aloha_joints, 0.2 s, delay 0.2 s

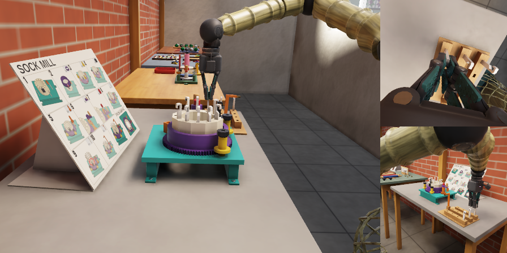R joints 145 67 27 114 -76 -73 -57, 625 -465 95, 0 0 -100, -100 -2 0, 5. Torso joints 546. Base. Camera 657 751 346, 3 -95 -30, -100 -4 3
[2.538, 1.169, 0.464, 1.989, -1.331, -1.280, -1.003, 0.04, 0.546, 0.000, 0.000, 0.000]

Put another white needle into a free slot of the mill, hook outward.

[2.565, 1.053, 0.526, 1.986, -1.212, -1.305, -0.763, 0.00, 0.545, 0.000, 0.000, 0.000]
